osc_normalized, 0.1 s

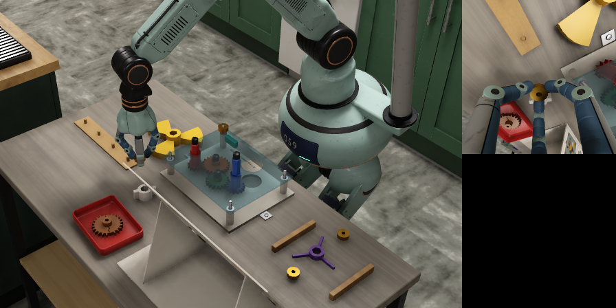R 493 -90 69, 0 1 -100, -51 86 0, 22, tips 0 -18 145, 16 9 146, -17 10 146. Base. Camera 1171 1030 1115, -51 -59 -63, -77 64 2

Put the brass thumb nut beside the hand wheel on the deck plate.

[-0.103, 0.044, 0.055, 0.011, 0.007, 0.234, 0.91, 0.000, 0.000, 0.000, 0.000, 0.000, 0.000, 0.000, 0.000, 0.000, 0.000, 0.000, 0.000]
